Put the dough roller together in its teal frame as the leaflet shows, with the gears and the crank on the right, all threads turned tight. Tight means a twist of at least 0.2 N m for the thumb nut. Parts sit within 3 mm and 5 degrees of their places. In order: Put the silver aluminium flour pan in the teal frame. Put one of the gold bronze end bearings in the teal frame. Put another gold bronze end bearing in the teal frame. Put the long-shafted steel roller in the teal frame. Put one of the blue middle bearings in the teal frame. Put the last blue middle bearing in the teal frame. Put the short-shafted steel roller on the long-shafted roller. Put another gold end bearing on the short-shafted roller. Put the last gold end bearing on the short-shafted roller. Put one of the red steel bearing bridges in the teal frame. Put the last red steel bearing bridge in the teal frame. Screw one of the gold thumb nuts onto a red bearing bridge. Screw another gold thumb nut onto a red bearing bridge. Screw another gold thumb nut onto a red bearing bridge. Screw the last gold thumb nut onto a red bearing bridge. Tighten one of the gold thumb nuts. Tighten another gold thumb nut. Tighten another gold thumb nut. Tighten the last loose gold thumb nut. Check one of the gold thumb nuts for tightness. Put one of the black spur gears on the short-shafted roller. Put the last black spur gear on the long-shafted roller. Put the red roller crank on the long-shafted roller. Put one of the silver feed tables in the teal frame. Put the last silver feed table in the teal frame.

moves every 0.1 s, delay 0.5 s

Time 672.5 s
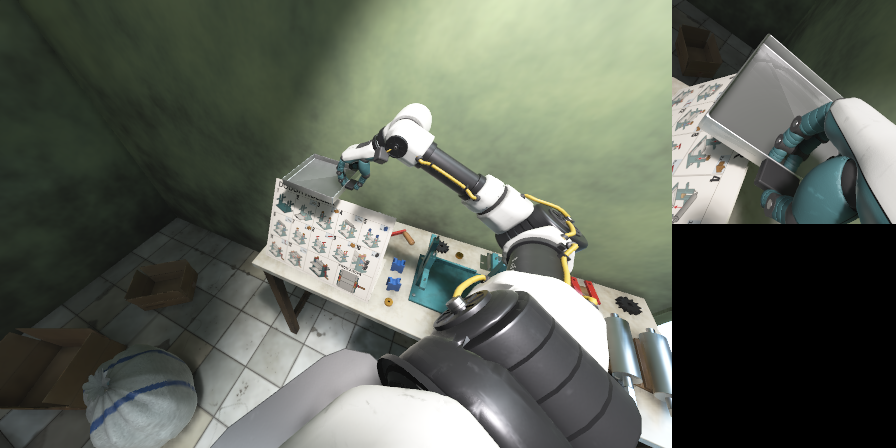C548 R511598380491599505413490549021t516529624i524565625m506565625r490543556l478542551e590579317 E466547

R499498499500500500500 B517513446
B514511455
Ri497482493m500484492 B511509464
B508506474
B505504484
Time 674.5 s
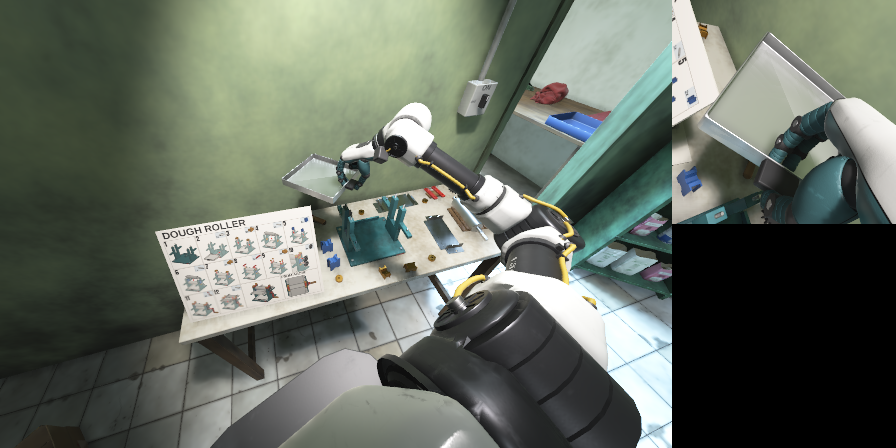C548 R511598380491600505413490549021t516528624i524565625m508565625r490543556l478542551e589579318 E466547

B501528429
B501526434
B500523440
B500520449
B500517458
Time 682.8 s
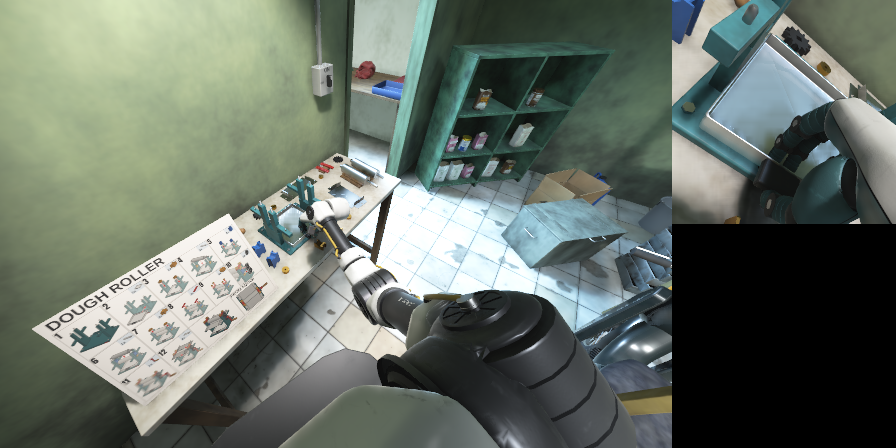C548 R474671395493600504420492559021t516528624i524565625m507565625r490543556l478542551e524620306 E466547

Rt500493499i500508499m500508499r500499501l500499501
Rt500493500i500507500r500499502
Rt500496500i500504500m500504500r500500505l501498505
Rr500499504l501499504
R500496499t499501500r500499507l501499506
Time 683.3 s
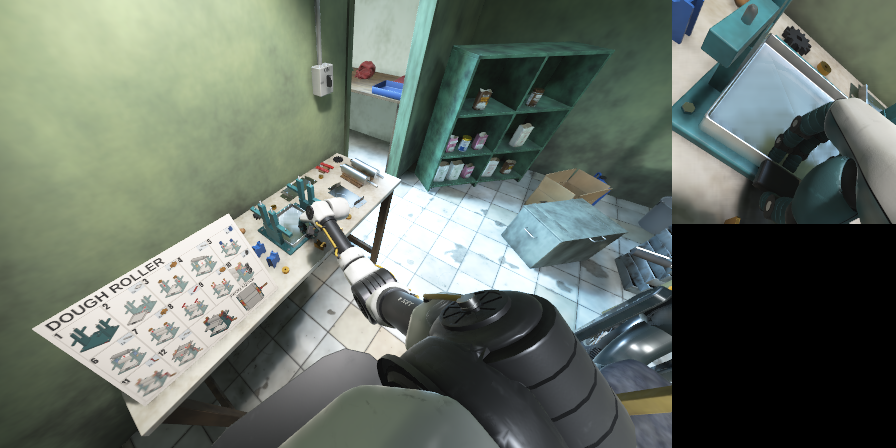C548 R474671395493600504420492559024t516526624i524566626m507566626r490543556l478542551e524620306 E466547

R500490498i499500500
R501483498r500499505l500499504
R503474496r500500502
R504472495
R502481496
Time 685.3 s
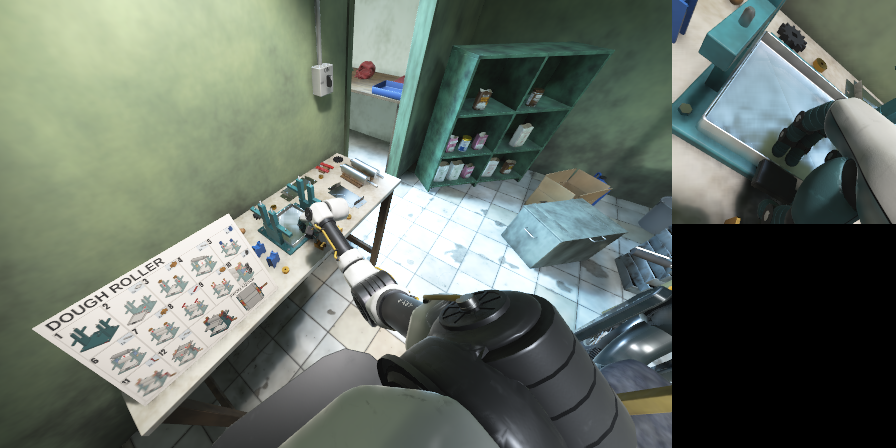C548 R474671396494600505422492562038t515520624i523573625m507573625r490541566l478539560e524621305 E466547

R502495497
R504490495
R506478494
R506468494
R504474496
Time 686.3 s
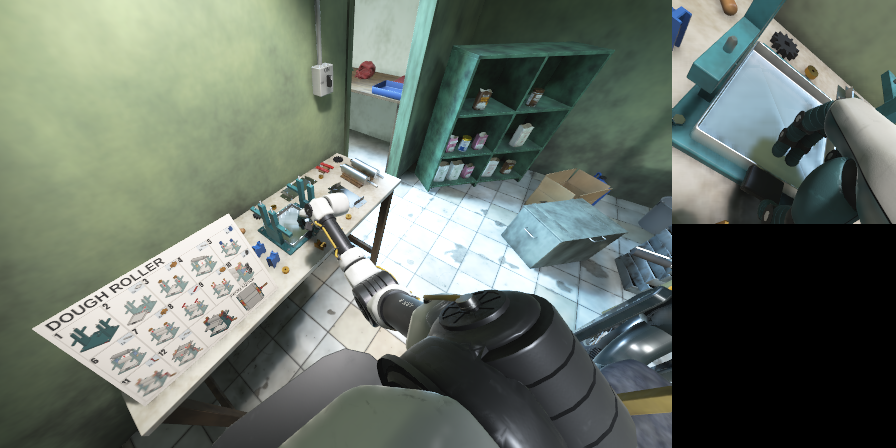C548 R475663395494600506422492562038t515520624i523573625m507573625r490541566l478539560e525621305 E466547

Rt500499500i500502500m500501500
Rt500492502i500509502m500506501r500500503l501500501
Rt500481502i499517502m499516502r500501525l502498514
Rt500474500i498526500m498525501r498526551l499510538
Rt500476497i498523497m498525499r495555552l494540547
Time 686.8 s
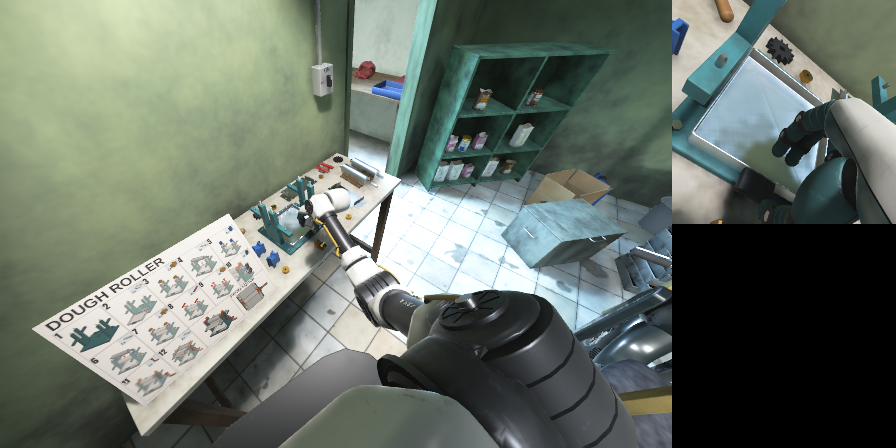C548 R475661395494600505422492562038t515520624i523573625m507573625r490541566l478539560e526621305 E466547

Rm498518498r496563530l491561530
Rr500543506l494552507
Rr502519498l498530493
Rl501511494
Rl500506497
Rl500503498
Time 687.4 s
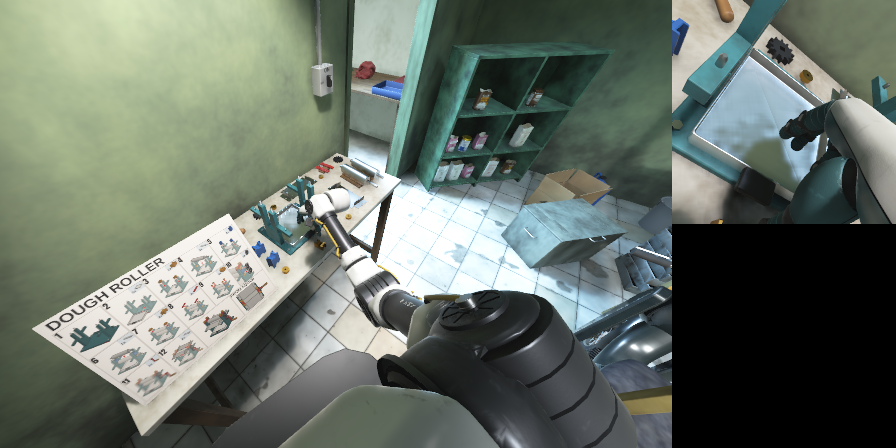C548 R475661395494600505422492562089t515495625i522601626m505597627r487562616l478548598e526621305 E466547

hold
Rt500504501i499500500m500497500r500498500l500498501
R505483499500506499500t500517501i500490500m500488500r500489500l500489505
R512462500501513496500m500488500l500489505
R517451501501517495500t500513500i500491499m500488500r500490499l500488503
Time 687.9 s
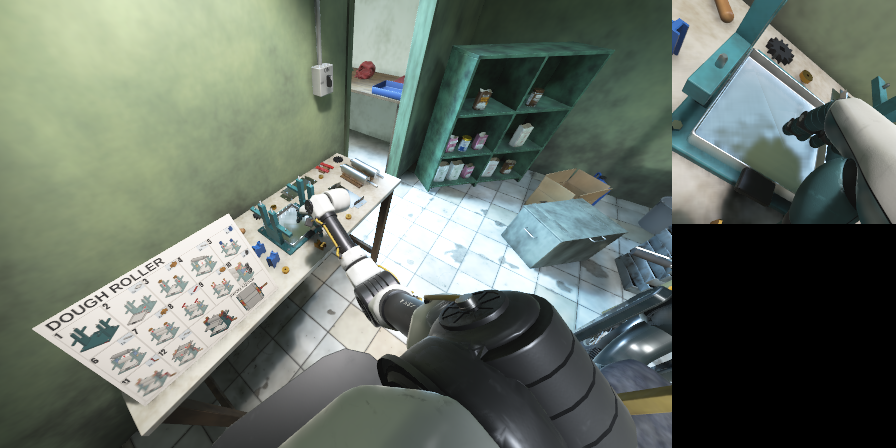C548 R475661395494600505422492562096t515488623i521602625m504606625r488606622l472602604e526621305 E466547

R518452500501519494500t500513500i500491499m500488500r500490499l500487501
R518456501500519494500t500515500i500489500m500488500r500489500l500489500
R517457501500519494500t500513500i500488500m500488500r500488500l500495500
R518458501501519494500t500504500i500488500m500488500r500488500l500496500
R518459501501519494500t500502500i500495500m500495500r500489500
R518460501500519494500t500502500i500495500m500495500r500495500
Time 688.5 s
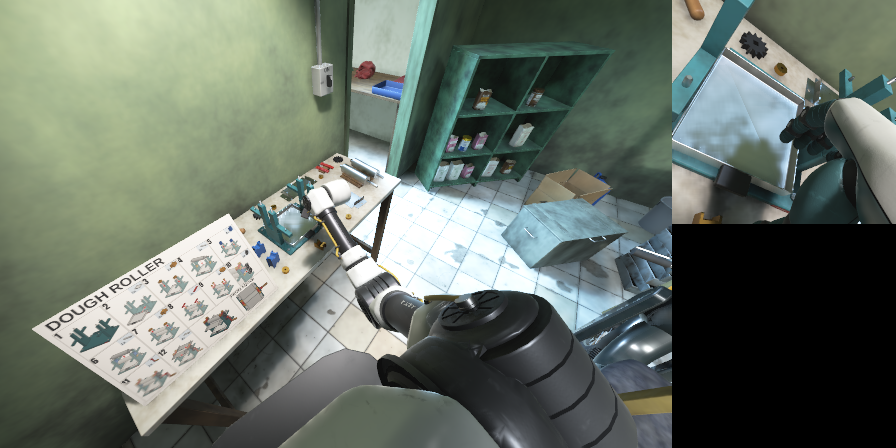C548 R479649395499600507431494572073t515505624i521592626m504594625r488595622l473589609e526621304 E466547

R518459501500520494500t501504500m500499500r500497500
R519458501501520493500t500499500i500499500
R520457501501519493500t501506499i500496499m500498499
R522456502500518494500t500500501i501500500m500499500
R526455502500518494500t500500501i500501500
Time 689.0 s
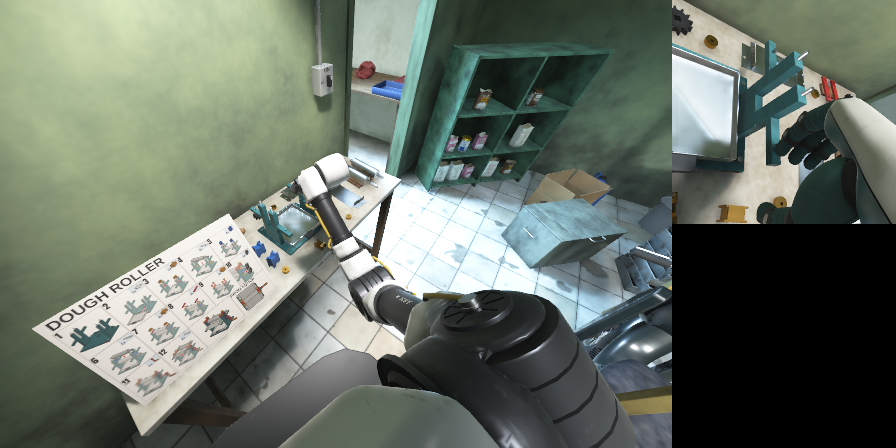C548 R489628397511599506459499591043t515518624i521575625m504576625r488577621l473577609e522618308 E466547

R521466501500514495500t500498500i500502500
Ri500501500
R501496499
hold
hold
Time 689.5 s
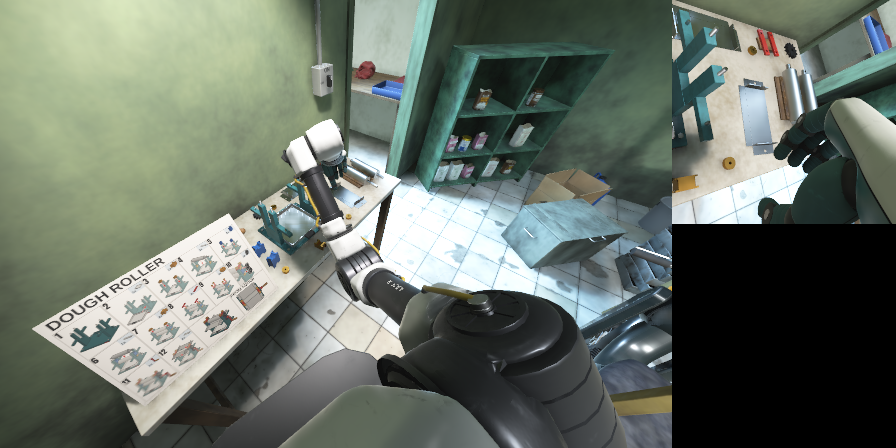C548 R500608398522598502492500600035t515523624i521572625m504574625r488574622l473576609e515609316 E466547

B500500501
B501502506
B503506516
R498498498 B505509526
B506512536
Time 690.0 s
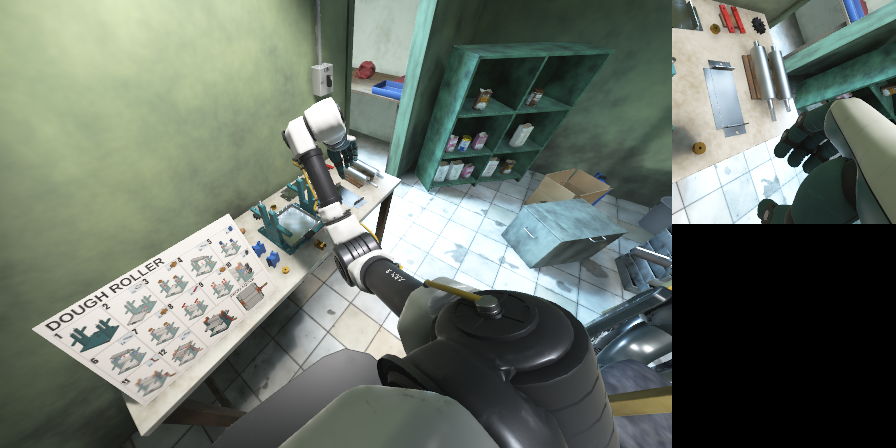C548 R506600399526597499504500600038t515521624i521574625m504574625r488574622l473576609e513604320 E466547

B508516545
B509519554
B510521561
B511524567
B512526572
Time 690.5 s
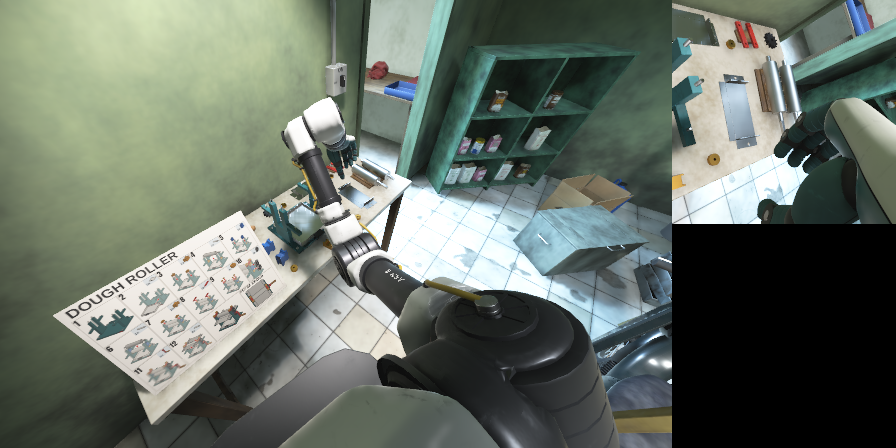C548 R505599398526597499504500600038t515521624i521574625m504574625r488574622l473576609e514604319 E466547

B512527577
B512527579
B513528581
B513528580
B512528580
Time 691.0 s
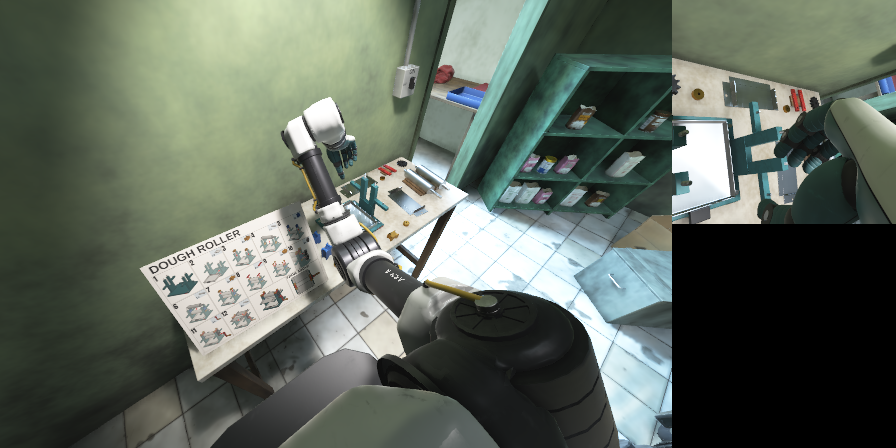C548 R505600398526597499504500600038t515521624i521574625m504574625r488574621l473576609e516604319 E466547

B512527578
B512525573
B511524568
B510522561
B509519554
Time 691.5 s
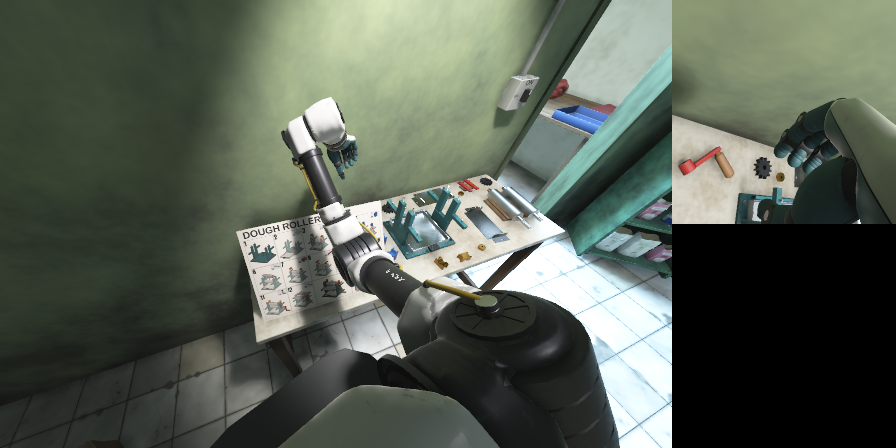C548 R505600398526596498504500600038t515521624i521574625m504574625r488574622l473576609e517604319 E466547

B507516546
B506513538
B505509527
B503506517
B501503508
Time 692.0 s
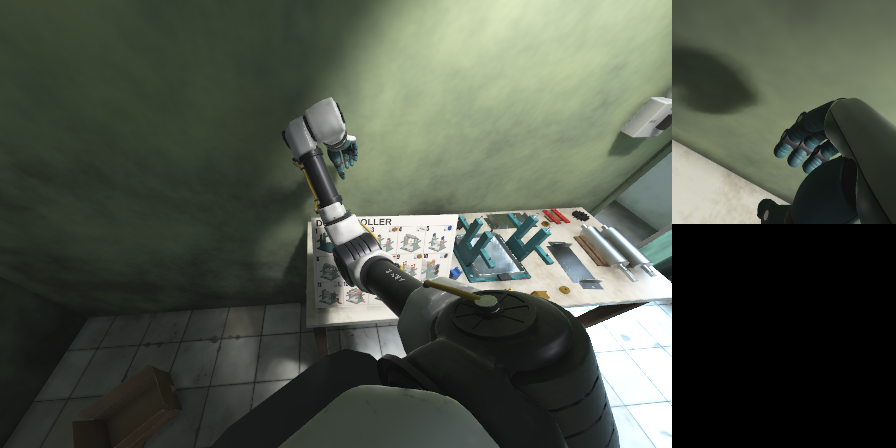C548 R506600398526596499504500600038t515521624i521574625m504574625r488574622l473576609e517604319 E466547

hold
hold
hold
hold
hold
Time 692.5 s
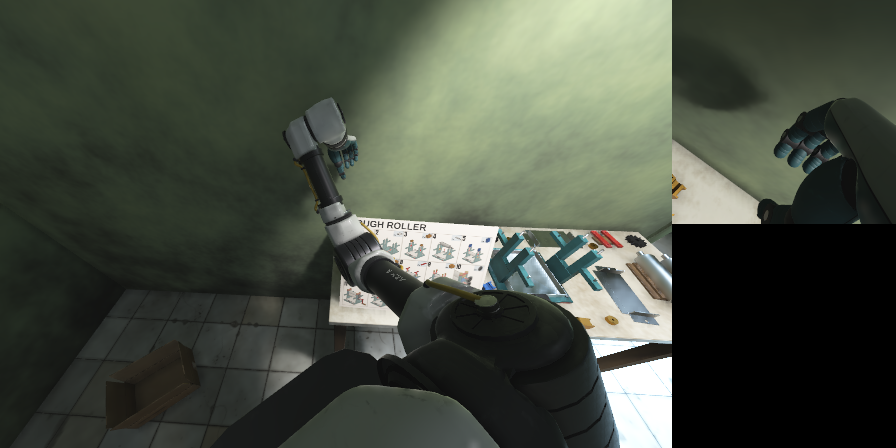C548 R506600399526596499504500600038t515521624i521574625m504574625r488574622l473576609e515604320 E466547

R501519499501503498500
R505540499501506496500
R506553499500507495500
R506551500501507495500
R505552500501507495500
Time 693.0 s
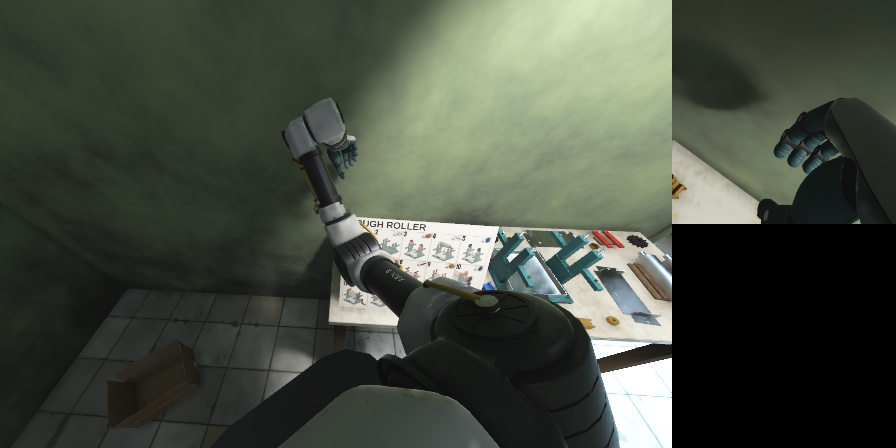C548 R505600399526597499504500600038t515521624i521574625m504574625r488574622l473576609e513604320 E466547

R505551500501507495500
R505551499501507495500
R505551499500507496500
R505552500500507496500
R505549501501507495500
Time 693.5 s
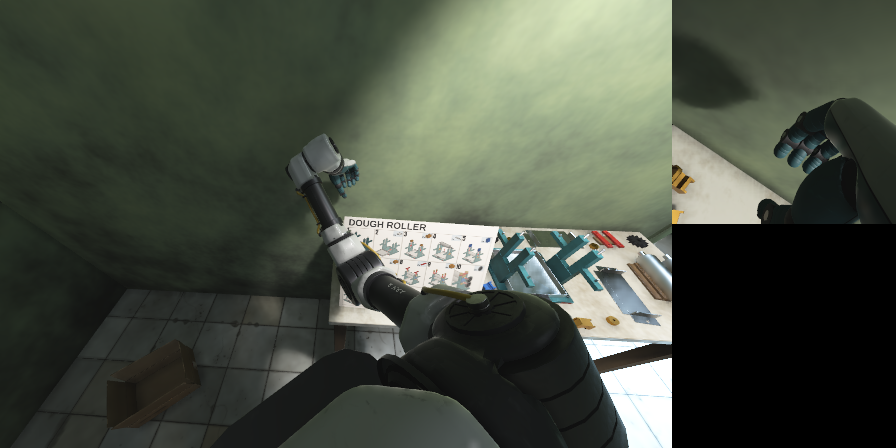C548 R508621399533594497515499599038t515521624i521574625m504574625r488574621l473576609e515612313 E466547

R505546500501506495500
R504539499500505496500
R502522499
hold
hold
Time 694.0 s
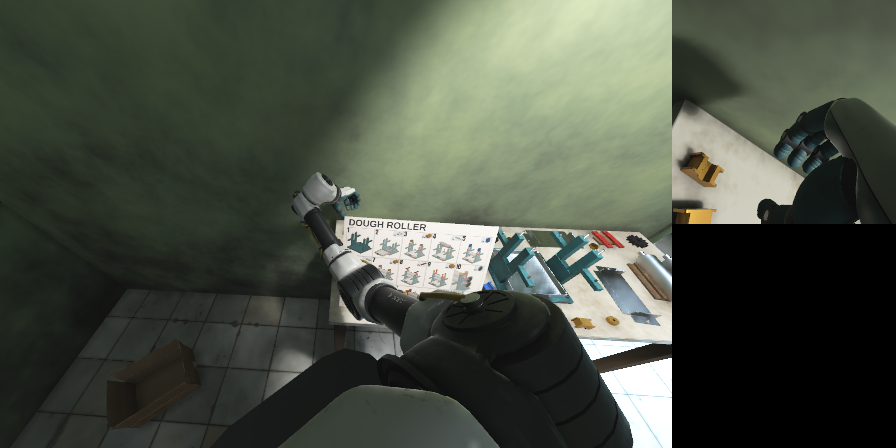C548 R511649400540591492527497596038t515521624i521574625m504574625r488574622l473576609e516617307 E466547

R500498498
hold
R499504501
R497513506
R496519507
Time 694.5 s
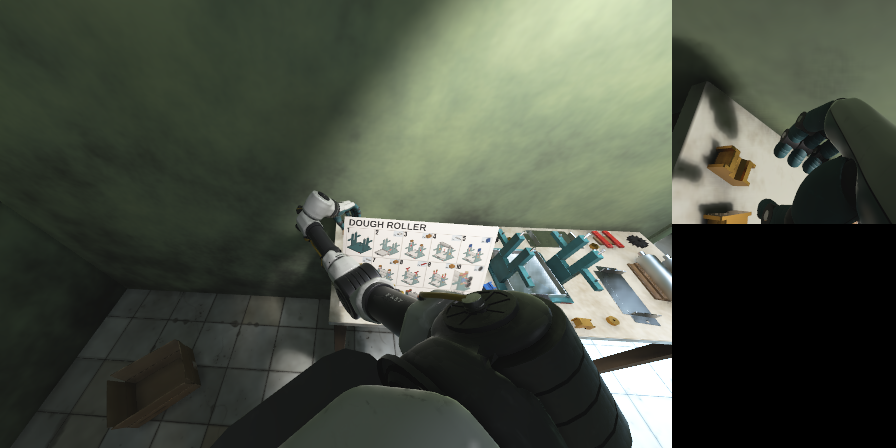C548 R513662400543590489533495594038t515521624i521574625m504574625r488574621l473576609e514617307 E466547

R496520504
R498519501
R500518499
R500513498
R500505498
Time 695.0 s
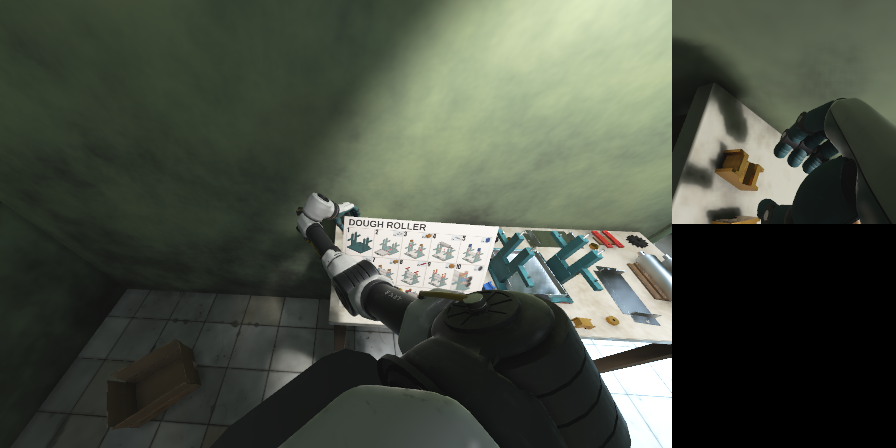C548 R512666402543589489532496594038t515521624i521574625m504574625r488574621l473576609e513615309 E466547

hold
hold
R500498499
hold
hold
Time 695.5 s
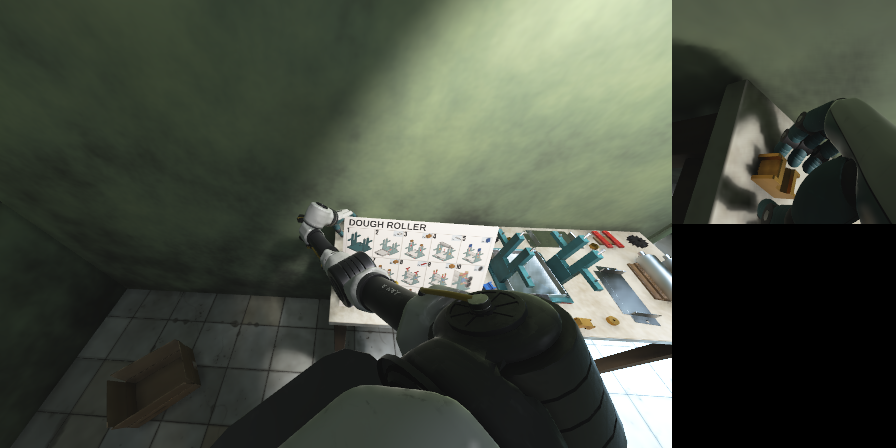C548 R511676402543590489532496594038t515521624i521574625m504574625r488574621l473576609e511612312 E466547

Rt501506500i500493500m500492500
Rt501513501i500494501m500494502
Ri500494500m500493501
Ri500494500m500492500
Rt500504500i500493500m500491499
Rt500506498m500491498
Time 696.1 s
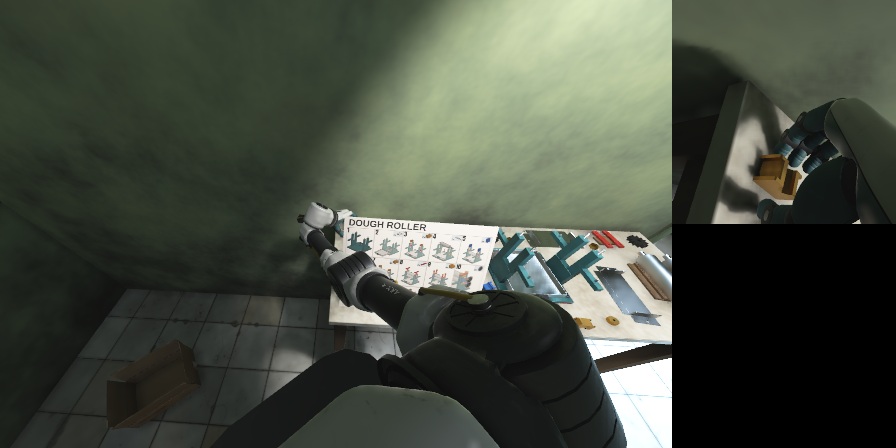C548 R511676403543590490532495594038t515521624i521574625m504574625r488574621l473576609e511611312 E466547

Rt500508497i500494500m500492498
Ri500493499
Rt500512497i499493499
Rt500516496i499493499
Rt500520494
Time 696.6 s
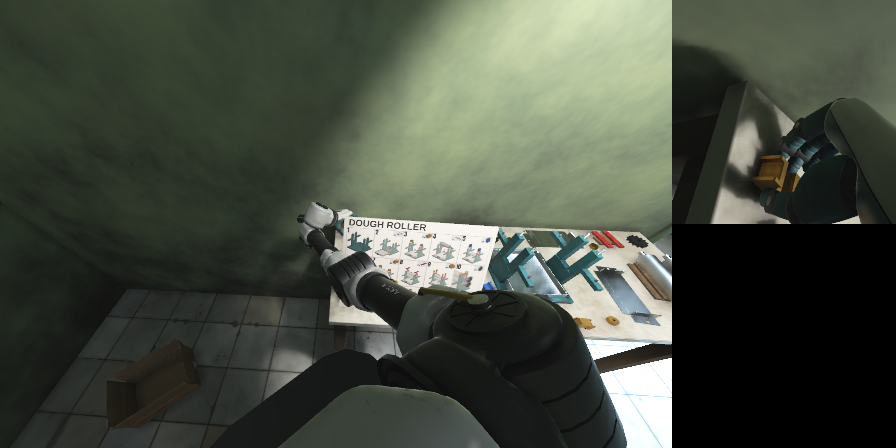C548 R511676403543590490532495595020t516530626i521565626m504565627r488574621l473576609e511611312 E466547

hold
hold
R494490497499497500500t497505499
R488482496498493500500t497507499
R484475495498488500500t497510498
R485472493498486500500t498516496
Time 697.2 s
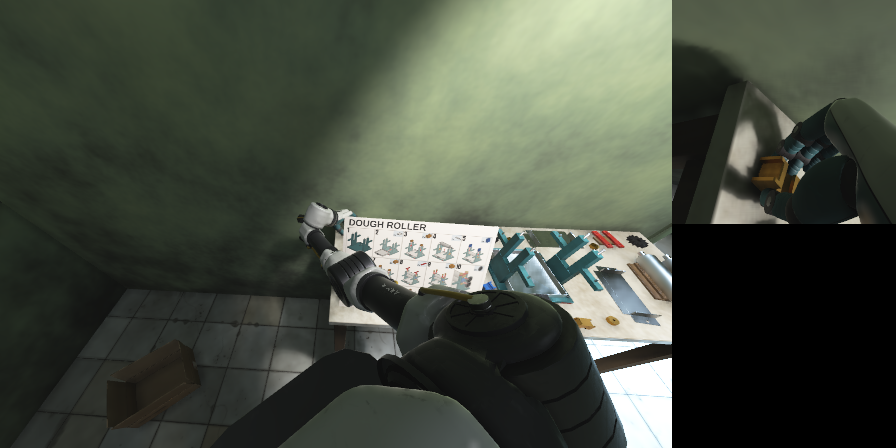C548 R511676403543590490532495594018t516530625i521563627m503564627r488574622l473576609e511611312 E466547

R486470492498483502500t499519495
R487470491498482503500
R489471491498481503500
R489471490498481503500
R490471490498481504500
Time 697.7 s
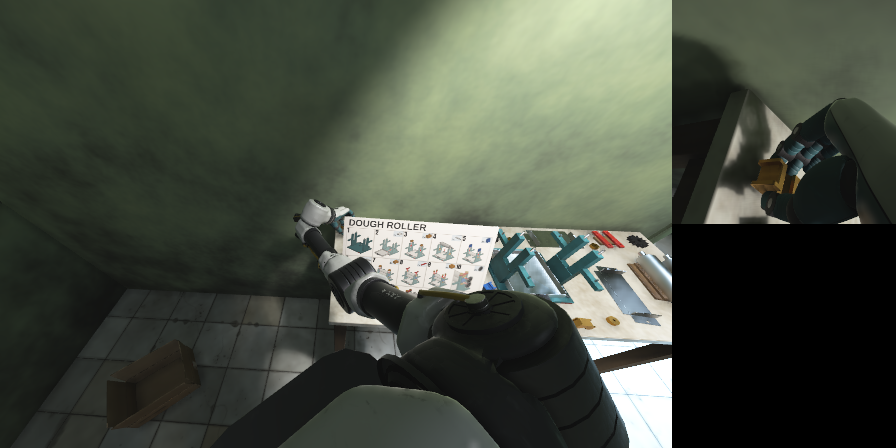C548 R508671401544589492524498597019t514528626i521562627m503563627r488574621l473576609e511615308 E466547

R491470490498481504500
R492469489497481503500
R492468488497481503500
R491465487497482504500
R491464486497482504500
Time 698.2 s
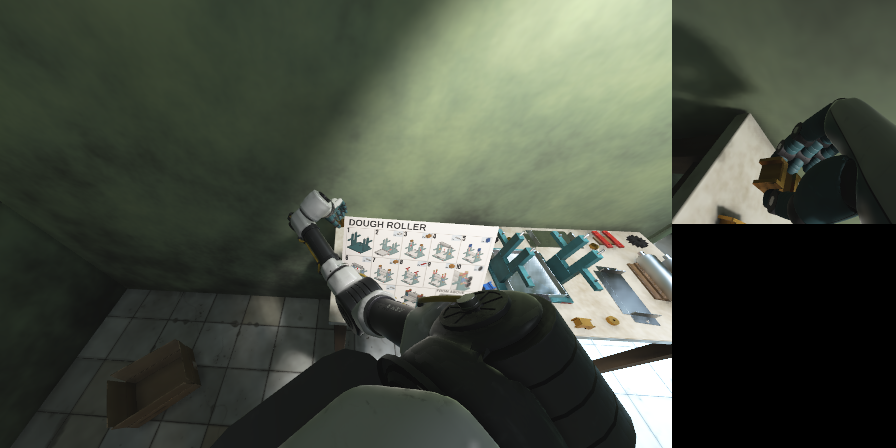C548 R501657398541591502491501600018t513531625i521563627m503565628r488574621l473576609e516622300 E466547

R491462485498481503500
R492462484498481503500
R492463485498481503500
R493465486498481504500
R494468487498482504500
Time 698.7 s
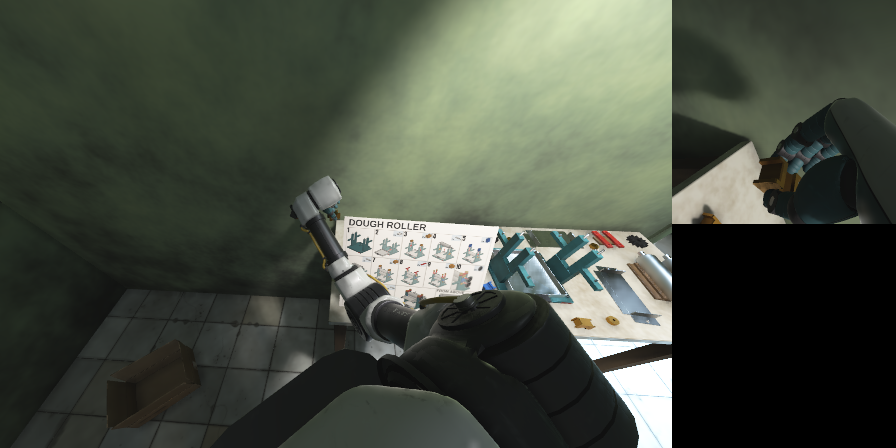C548 R496642393533594511459504591018t513531625i521564627m503565628r488574621l473576609e521624299 E466547

R494469488497482504500
R495471489497481503500
R495473489497481503500
R495475490497481504500
R496477491497483504500
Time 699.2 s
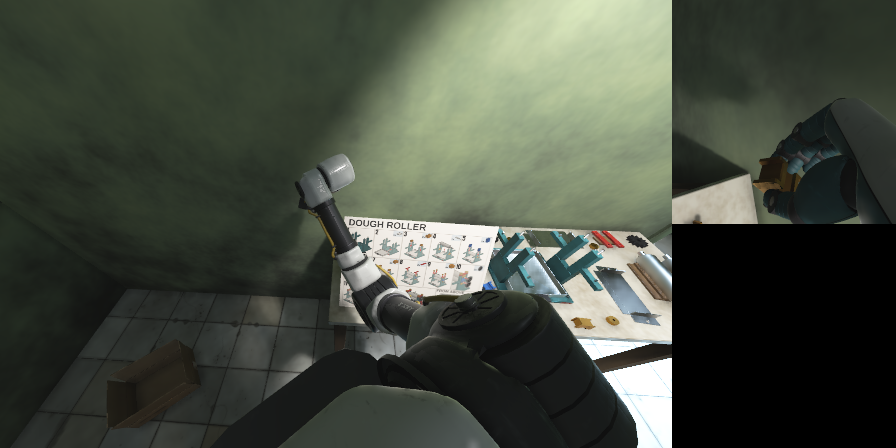C548 R492624386522596518430503571018t513531625i521564627m503565628r488574621l473576609e525622304 E466547

R498484494498489502500
hold
hold
hold
hold
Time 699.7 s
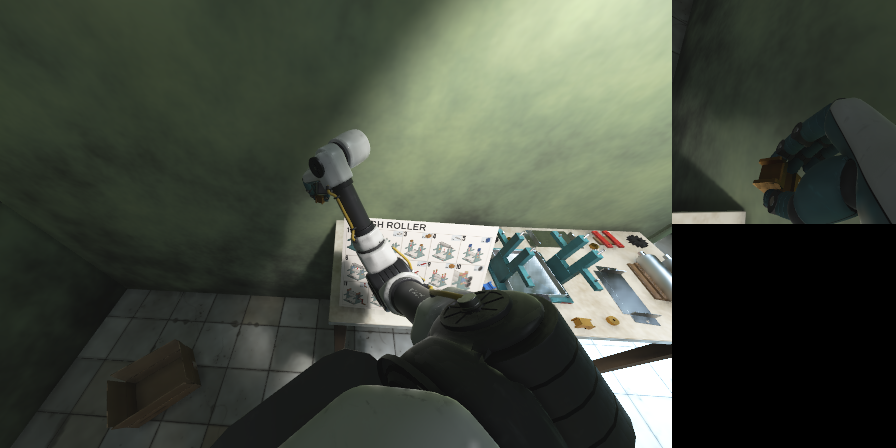C548 R489611381511598519410501543018t513531625i521564627m503565628r488574621l473576609e534616312 E466547

hold
R499498499
hold
hold
hold
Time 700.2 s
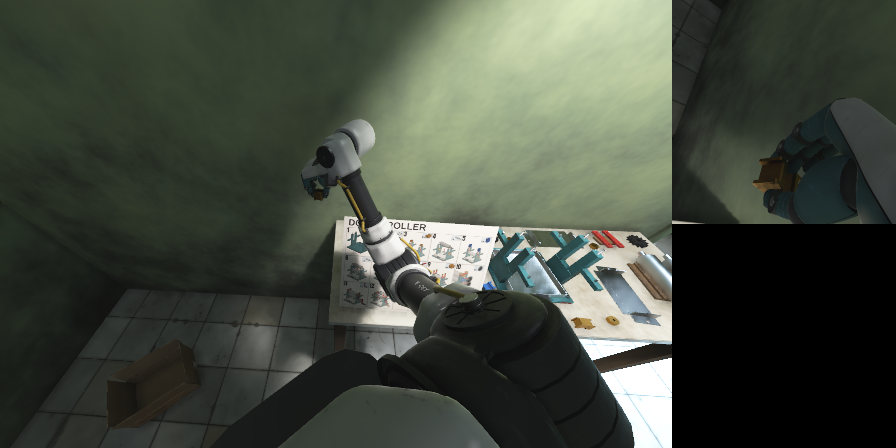C548 R488607379507598518406500534018t513531625i521564627m503565628r488574621l473576609e537613315 E466547

B500499500
B498497499
R500498498 B496494498
B494491498
B492488497
B490485495
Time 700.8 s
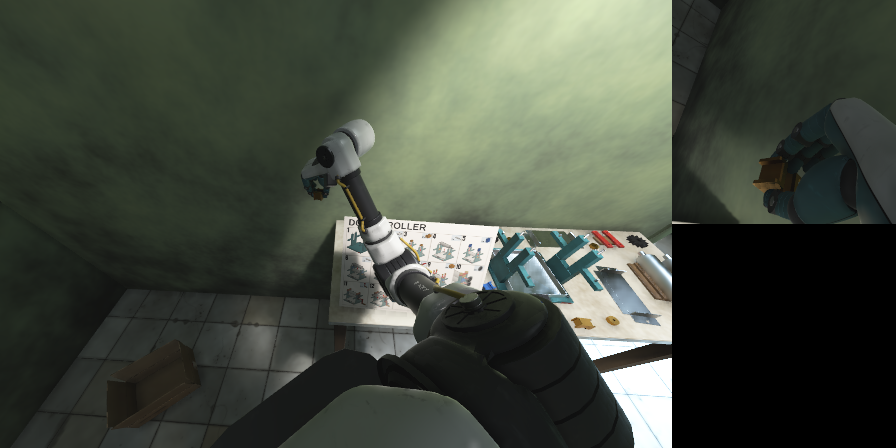C548 R488607380507598518406500535018t513531625i521564627m503565628r488574622l473576609e536613315 E466547

B488482494
B486480494
B484477493
B482474492
B481472492
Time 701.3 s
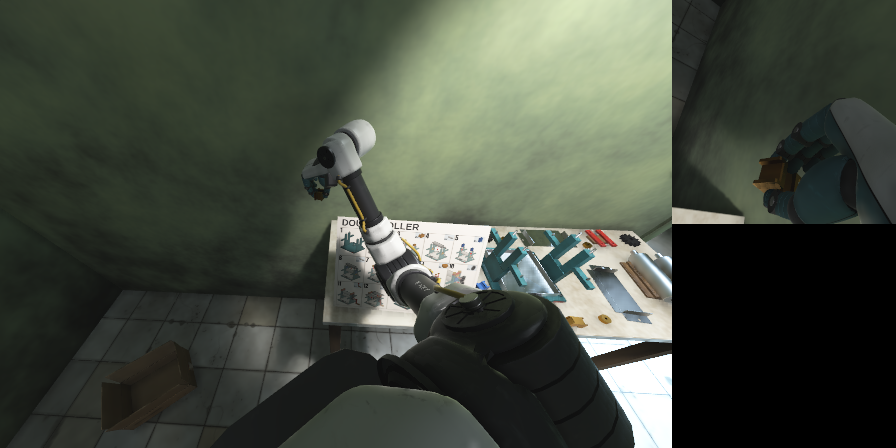C548 R488607379507598518406500535018t513531625i521564627m503565628r488574621l473576609e536613315 E466547

B480470491
B479469490
B477467490
B476465490
B475463489
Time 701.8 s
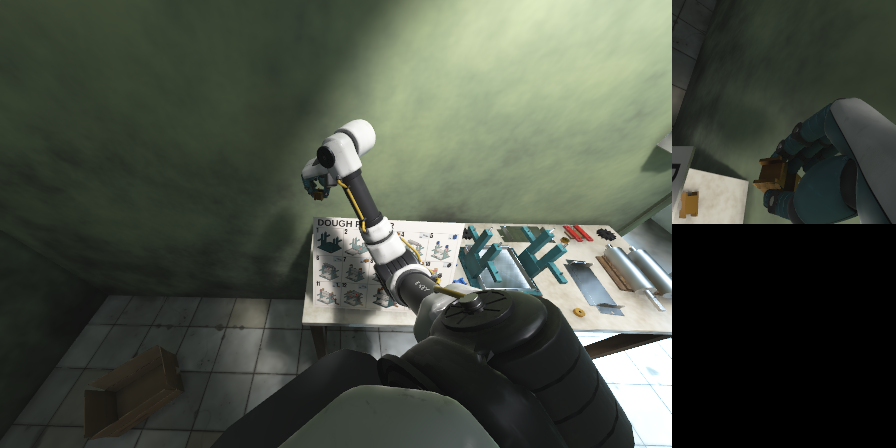C548 R488607379507598518406500535018t513531625i521564627m503565628r488574621l473576609e535613315 E466547

B474462488
B473461488
B473461488
B474461488
B474461488
